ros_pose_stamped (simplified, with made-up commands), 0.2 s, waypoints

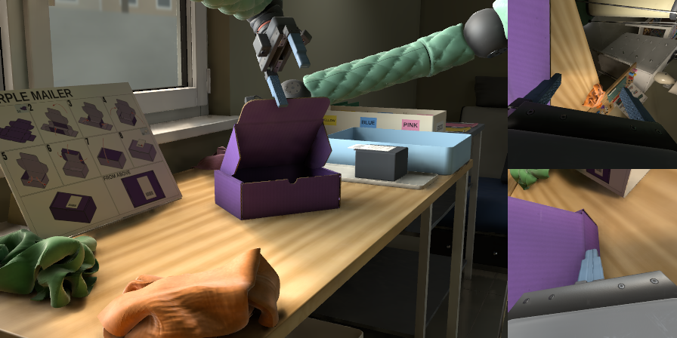R 720 321 77, -22 67 -71, 96 1 -29, 0. L 517 351 278, -67 7 -74, -74 8 67, 108. Base. Camera -462 1002 338, 85 -49 -19, -50 -87 0
right_pose: {position: {x: 0.7196, y: 0.3210, z: 0.0772}, orientation: {x: -0.687, y: -0.619, z: -0.153, w: 0.349}}
right_gripper: {position: 0.0000}
left_pose: {position: {x: 0.5170, y: 0.3510, z: 0.2775}, orientation: {x: 0.624, y: -0.694, z: -0.267, w: 0.241}}
left_gripper: {position: 0.1085}
base: {forward: 0.0000, left: 0.0000, turn_left: 0.000}

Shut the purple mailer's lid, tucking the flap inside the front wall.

right_pose: {position: {x: 0.7194, y: 0.3208, z: 0.0773}, orientation: {x: -0.687, y: -0.619, z: -0.152, w: 0.349}}
left_pose: {position: {x: 0.5174, y: 0.3512, z: 0.2711}, orientation: {x: 0.626, y: -0.695, z: -0.264, w: 0.237}}
left_gripper: {position: 0.1087}
base: {forward: 0.0000, left: -0.0001, turn_left: 0.000}
